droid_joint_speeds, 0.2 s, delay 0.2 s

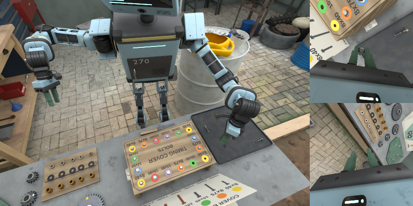R joints 100 110 -73 129 89 -71 120, 344 -498 267, 43 0 -90, 89 -16 42, 33. L joints 66 34 -24 84 -124 102 -103, 581 307 148, 18 -24 -95, -80 53 -28, 19. Torso joints 464. Base. Camera 886 -35 838, -64 5 -77, 10 99 -2

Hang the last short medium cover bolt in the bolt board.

[0.00, 0.00, 0.00, 0.00, 0.00, 0.00, 0.00, 0.70, 0.23, -0.29, 0.09, -0.42, 0.14, 0.03, 0.44, 1.00, 0.000, 0.000, 0.000, 0.00]
